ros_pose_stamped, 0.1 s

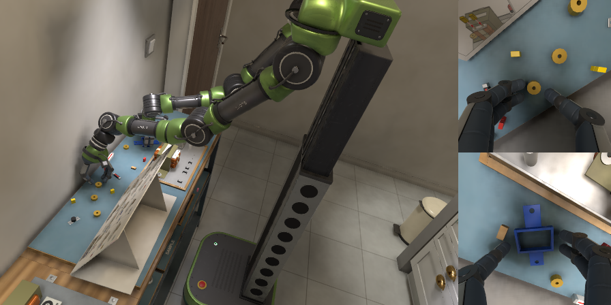R 597 -84 50, 0 0 -100, -53 85 0, 72, tips 0 -45 146, 12 44 147, -12 44 147. L 645 245 59, -10 9 -99, 64 76 0, 28, tips 0 23 145, 12 -22 147, -12 -22 147. Base. Camera 135 1051 1021, 6 -78 -62, -95 -23 21
right_pose: {position: {x: 0.5968, y: -0.0840, z: 0.0504}, orientation: {x: 0.277, y: -0.961, z: -0.001, w: 0.000}}
right_gripper: {position: 0.0721}
right_thumb: {thumb_x: 0.0000, thumb_y: -0.0450, thumb_z: 0.1457}
right_index: {index_x: 0.0115, index_y: 0.0442, index_z: 0.1470}
right_middle: {middle_x: -0.0115, middle_y: 0.0441, middle_z: 0.1471}
left_pose: {position: {x: 0.6455, y: 0.2448, z: 0.0592}, orientation: {x: -0.342, y: -0.937, z: -0.023, w: 0.064}}
left_gripper: {position: 0.0284}
left_thumb: {thumb_x: 0.0000, thumb_y: 0.0232, thumb_z: 0.1451}
left_index: {index_x: 0.0115, index_y: -0.0222, index_z: 0.1466}
left_middle: {middle_x: -0.0115, middle_y: -0.0223, middle_z: 0.1467}
base: {forward: 0.0000, left: 0.0000, turn_left: 0.000}

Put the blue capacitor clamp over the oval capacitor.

right_pose: {position: {x: 0.5970, y: -0.0832, z: 0.0384}, orientation: {x: 0.274, y: -0.962, z: -0.001, w: -0.003}}
right_gripper: {position: 0.0719}
right_thumb: {thumb_x: 0.0000, thumb_y: -0.0453, thumb_z: 0.1457}
right_index: {index_x: 0.0115, index_y: 0.0441, index_z: 0.1471}
right_middle: {middle_x: -0.0115, middle_y: 0.0440, middle_z: 0.1471}
left_pose: {position: {x: 0.6456, y: 0.2449, z: 0.0591}, orientation: {x: -0.342, y: -0.937, z: -0.023, w: 0.064}}
left_thumb: {thumb_x: 0.0000, thumb_y: 0.0233, thumb_z: 0.1451}
left_index: {index_x: 0.0115, index_y: -0.0221, index_z: 0.1465}
left_middle: {middle_x: -0.0115, middle_y: -0.0224, middle_z: 0.1467}
base: {forward: -0.0001, left: 0.0001, turn_left: 0.000}
